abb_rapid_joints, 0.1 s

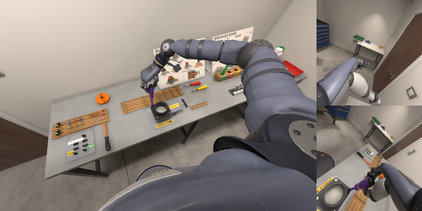R joints 81 45 -95 86 120 -59 -69, 527 -151 1117, 2 2 -100, -13 99 2, 20, tips 15 27 124, 24 65 125, 6 59 125, -10 43 56, -22 42 51. L joints -1 139 22 138 -97 102 14, 397 404 1463, 74 40 -54, 48 -88 0, 96, tips 15 12 123, 21 -106 124, 4 -106 125, -13 -107 122, -28 -104 102. Torso joints 918. Base. Head -22 57. Camera 113 -27 1615, 50 -21 -84, -38 -92 0
T_ROB_R: MoveAbsJ [80.5,44.9,-94.7,85.7,119.9,-58.9,-69.5], vmax, fine, tool0;
T_ROB_R: g_MoveTo 20.2;
T_ROB_R: Set_thumb [15.3,26.6,124.0];
T_ROB_R: Set_index [23.9,64.7,125.3];
T_ROB_R: Set_middle [5.9,58.9,124.5];
T_ROB_R: Set_ring [-10.4,42.6,56.0];
T_ROB_R: Set_little [-21.9,41.7,51.1];
T_ROB_L: MoveAbsJ [-1.5,139.1,22.0,138.3,-96.8,102.3,14.1], vmax, fine, tool0;
T_ROB_L: g_MoveTo 96.0;
T_ROB_L: Set_thumb [15.1,12.0,123.1];
T_ROB_L: Set_index [21.1,-105.7,124.2];
T_ROB_L: Set_middle [4.0,-106.2,125.3];
T_ROB_L: Set_ring [-12.5,-106.9,121.5];
T_ROB_L: Set_little [-28.1,-104.4,102.2];
Set_torso [917.7];
Set_base [0.0,0.0,0.0];
Set_head [-22.3,57.3];

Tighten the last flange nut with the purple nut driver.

T_ROB_R: MoveAbsJ [81.5,48.4,-97.1,92.1,113.6,-49.5,-53.9], vmax, fine, tool0;
T_ROB_R: g_MoveTo 5.1;
T_ROB_R: Set_thumb [17.7,49.0,116.9];
T_ROB_R: Set_index [21.8,47.9,119.6];
T_ROB_R: Set_middle [5.7,53.2,122.3];
T_ROB_R: Set_ring [-10.1,42.2,56.1];
T_ROB_R: Set_little [-21.2,40.8,51.4];
T_ROB_L: MoveAbsJ [-1.4,139.3,22.3,138.4,-96.5,102.4,14.2], vmax, fine, tool0;
Set_base [0.0,0.1,0.0];
Set_head [-22.2,57.2];
